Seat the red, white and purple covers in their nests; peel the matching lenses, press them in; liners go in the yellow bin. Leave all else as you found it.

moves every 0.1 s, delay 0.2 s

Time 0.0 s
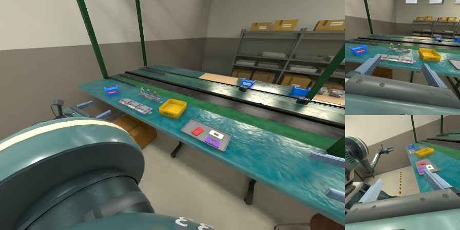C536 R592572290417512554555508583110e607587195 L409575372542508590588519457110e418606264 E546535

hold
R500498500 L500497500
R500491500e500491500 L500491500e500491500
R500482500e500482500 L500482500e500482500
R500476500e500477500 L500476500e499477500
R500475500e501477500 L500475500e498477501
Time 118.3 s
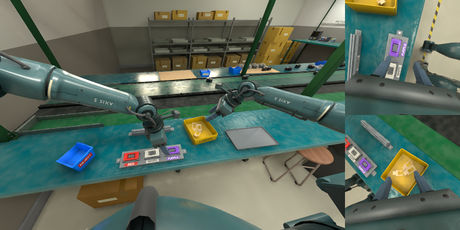C541 R546599365451584523543500590060e616549291 L493605322527596505515501401060e419514292 E490540

R500500500
hold
hold
hold
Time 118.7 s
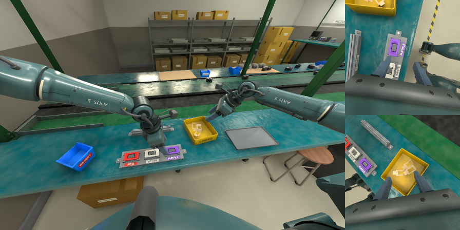C541 R546600365451584523543500590060e616549291 L493605321529596505515501401060e417514292 E490540

hold
hold
hold
hold
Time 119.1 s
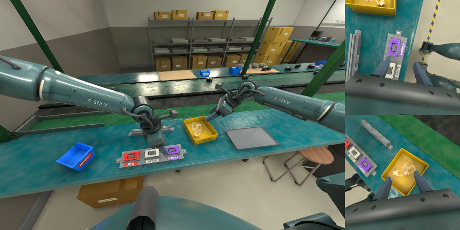C541 R546599365451584523543500590060e616549291 L493605321529596505515501401060e417514292 E490540

hold
hold
hold
hold
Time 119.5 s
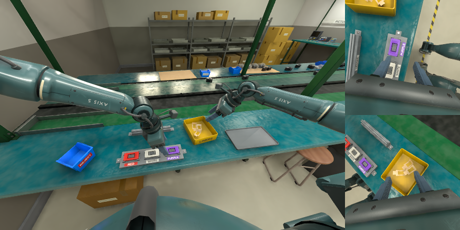C541 R546599365451584523543500590060e616549291 L493605321529596505515501401060e417514292 E490540

done
